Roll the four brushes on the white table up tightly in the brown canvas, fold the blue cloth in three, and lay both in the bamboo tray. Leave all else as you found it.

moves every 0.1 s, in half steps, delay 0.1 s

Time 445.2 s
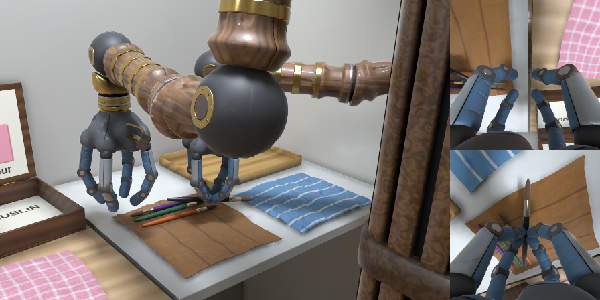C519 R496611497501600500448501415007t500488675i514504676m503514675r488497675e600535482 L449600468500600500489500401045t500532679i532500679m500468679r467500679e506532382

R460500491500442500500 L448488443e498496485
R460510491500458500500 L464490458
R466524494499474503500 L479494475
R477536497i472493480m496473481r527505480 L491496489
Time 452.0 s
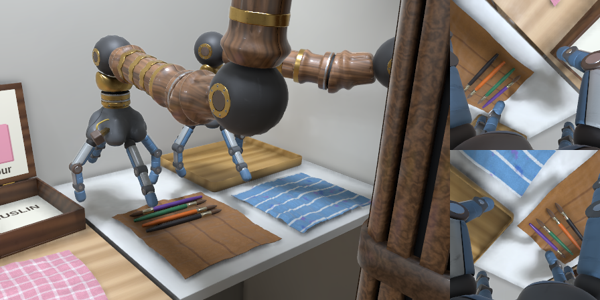C519 R495605530500600500420500440144t500415679i644500659m500578679r355500659e592533490 L447605493500600500420500440146t500587679i645500658m500421679r354500657e511535411

R492508498t500508500m500488500 L508506509t500492500m500511500
R490508499t500508500m500488500 L508506509t500492500m500512500
R487506498t500509500m500488500 L507508512t500492500m500512500
R489506497t500508500m500488500 L507508512t500492500m500512500
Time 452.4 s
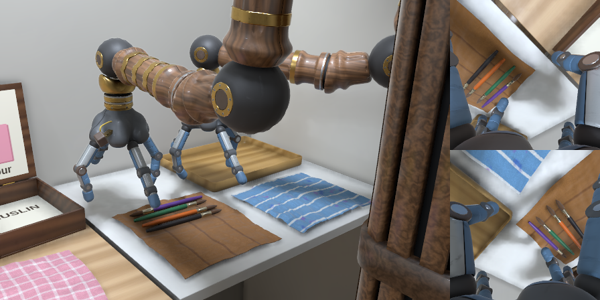C519 R492607530500600500420500440118t500425679i644500659m500563679r355500659e590533491 L448607496500600500420500440121t500576679i645500658m500435679r354500657e512535413

R489508497t500510500m500488500 L507508512t500490500m500513500
R489508497t500512500m500488500 L509508511t500489500m500513500
R489508497t500512500m500488500 L509508511t500488500m500513500
R489506497t500512500m500488500 L506506510t500488500m500513500
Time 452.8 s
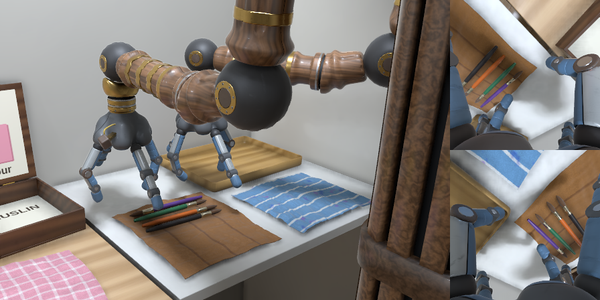C519 R490609529500600500420500440090t500439679i644500659m500549679r355500659e588532493 L449609499500600500420500440093t500563679i645500658m500451679r354500657e513534416

R489506497t500512500m500488500 L505506509t500487500m500513500
R492506498t500512500m500487500 L507506508t500487499m500514499
R492506498t500512500m500494500 L507504508t500487499m500507499
R495504499t500513500m500494500 L506504506t500488500m500506500
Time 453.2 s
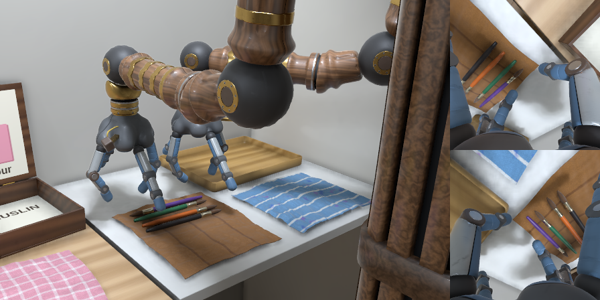C519 R487610529500600500420500440060t500454679i644500659m500534679r355500659e585531494 L450611501500600500420500440060t500546679i645500658m500467679r354500657e514534418

R495504499t500513500 L506504506t500489500m500503500
R495502499t500503499m500494498 L503502505t500492500m500501500
R495502499t500509496i499500501m500484493r501500501 L503502505t500495498i498500501m500510496r502500501
R497502499t500502500i502500498m500499500r499500498 L505502504t500499500i501500499m500501500r500499500
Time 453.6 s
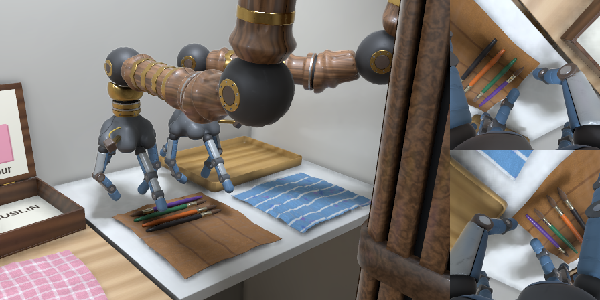C519 R485611529500600500420500440042t500466678i644500659m500528678r356500659e584531494 L450611502500600500420500440043t500533679i645500658m500470679r354500658e514534420

R499502498t500507498i500500499m500494497r501500500 L504502502t500498500i501500499m500503499
Rt500510496i496500503m500489494r503500503 L503500501t500492497i497500503m500509495r504500503
R500500500t500500501i504500496m500506502r495500496 Lt500498501i501500500m500497501r500501500
Ri505500496m500511505r495500496 Lt500499500i499500501m500501500r501500500
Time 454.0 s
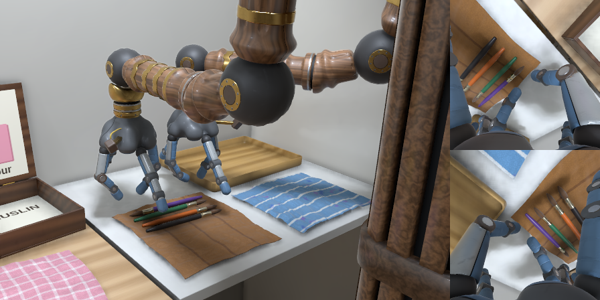C519 R485612529500600500420500440020t500477675i638500664m500517673r360500663e583531495 L451612503500600500420500440030t500528677i644500659m500478675r357500660e514534420

Ri505500496r495500495 Lt500502502i502500498m500492503r497500498
Rt500498501i505500496r498500498 Lt500501501m500495502
R502500499r497500497 L503502501
R499512503500498500500 L499514503500498500500e509498520
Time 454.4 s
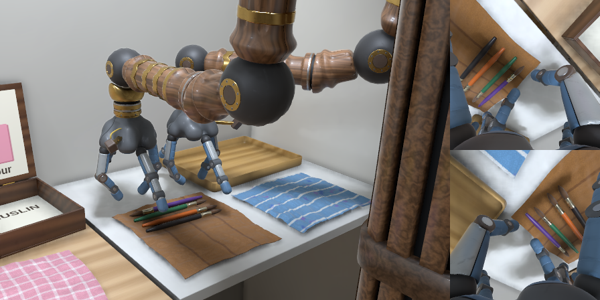C519 R484612529500600500420500440039t500471678i644500660m500529679r357500660e583531495 L451612503500600500420500440039t500530679i646500658m500471678r354500657e514534420

R494526506500496500500i502500498 L497526502e511496526
R493534509 L498532504500498500500
R494534506501498502500i503500497 L497534502501496502500
R500530500 L501530497
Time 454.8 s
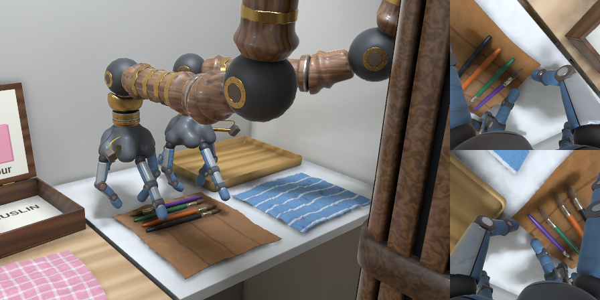C519 R483618530500600500421500438039t500471679i643500660m500530679r356500660e580530496 L450618504501600500421501438040t500530679i646500657m500470679r354500657e516533424

R504522495 L505522493
R507514491 L508514490
R508510490 L508510490
R508506493 L506504494
